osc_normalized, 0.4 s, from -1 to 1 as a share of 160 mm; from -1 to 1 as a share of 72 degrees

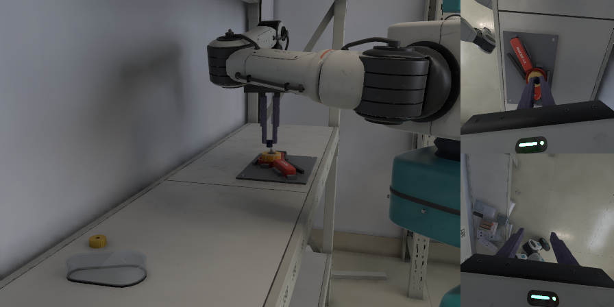R 344 -409 97, 0 -1 -100, -75 -66 0, 71. L 530 59 77, -2 0 -100, 62 79 -1, 15. Base. Camera -338 763 303, 81 -54 -23, -56 -83 0

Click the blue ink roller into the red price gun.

[0.000, 0.000, 0.000, 0.000, 0.000, 0.000, -0.12, 0.200, -0.293, -0.061, 0.005, -0.001, 0.150, 0.99, 0.000, 0.000, 0.000]
